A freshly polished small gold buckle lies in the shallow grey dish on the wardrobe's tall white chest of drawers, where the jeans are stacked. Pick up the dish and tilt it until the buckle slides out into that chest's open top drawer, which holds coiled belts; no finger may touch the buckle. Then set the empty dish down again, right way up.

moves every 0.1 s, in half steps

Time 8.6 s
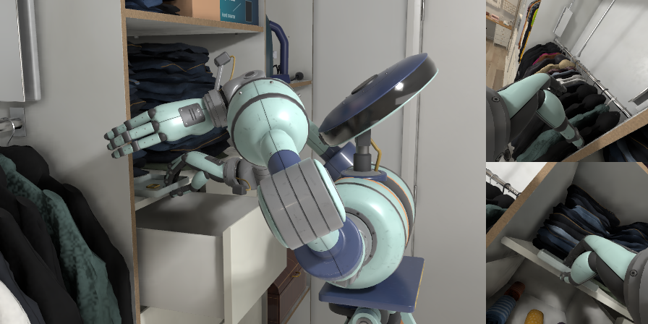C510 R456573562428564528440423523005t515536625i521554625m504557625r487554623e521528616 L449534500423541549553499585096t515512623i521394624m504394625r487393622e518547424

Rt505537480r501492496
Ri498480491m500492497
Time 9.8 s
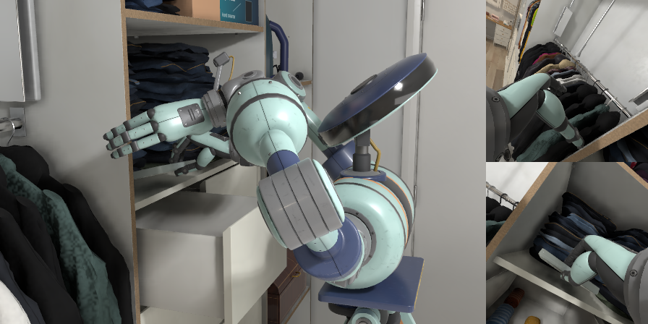C510 R461559560431569521436428525002t516538624i521555625m504555624r488553621e527524619 L449534500423541549553499585096t515512623i521394624m504394625r487393622e518547424

R551440485474484487500
R549454485472482485500
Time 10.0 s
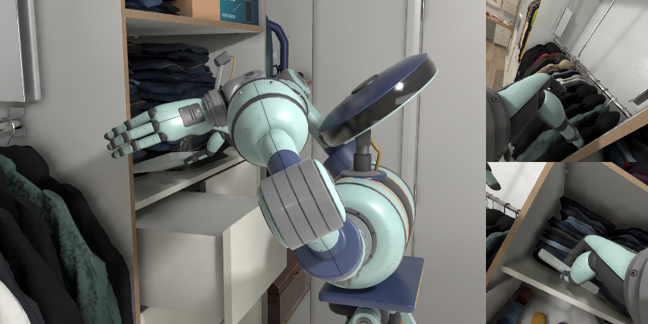C510 R466554557433574509430434528002t516538624i521555625m504555624r488553621e530523624 L449534500423541549553499585096t515512623i521394624m504394625r487393622e518547424

R549464487472482485500
R551470487474482485500
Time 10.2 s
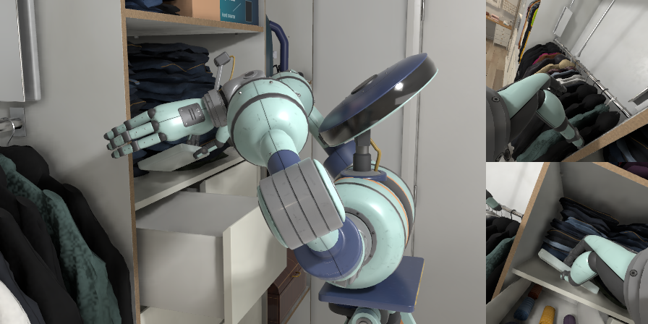C510 R471551556438578497425441530002t516538624i521555625m504555624r488553621e532523629 L449534500423541549553499584096t515512623i521394624m504394625r487393622e518547424

R553472486476484486500
R553474486479486488500m500496499
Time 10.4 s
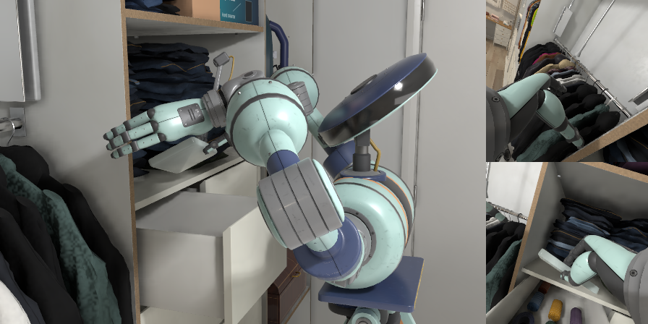C510 R477548554442581487420448530002t516538624i521555625m504555624r488553621e533524633 L449534500423541549553499584096t515512623i521394624m504394625r487393622e518547424

R545480489483490492500
R533486490489492495500
